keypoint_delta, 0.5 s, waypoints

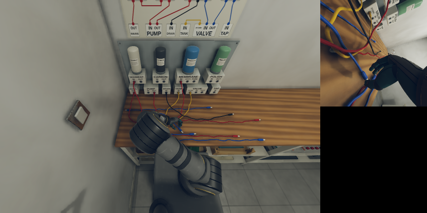R 117 669 342, 35 91 -24, 85 -20 49, 26, tips 12 20 105, 20 59 105, 5 59 105. Base. Head 0 52. Camera 1536, 0 79 61, 100 0 0

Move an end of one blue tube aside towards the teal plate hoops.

R517526500512497506495501500t500503500i500498500m500498500 B500500500
